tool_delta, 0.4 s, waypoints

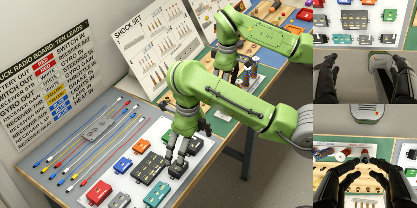R 172 797 915, 0 100 0, -56 0 -83, 21, tips 19 -18 146, 18 19 146, -18 18 146, -18 -19 146. L 28 758 615, 0 100 0, 61 0 79, 126, tips 18 74 147, 18 -74 147, -18 -74 147, -18 74 147. Base. Camera 910, -6 69 72, 100 8 0

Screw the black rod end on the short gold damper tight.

R508515500501500389501t500500500i500500500m500500500r500501500 L500500500 B500500500
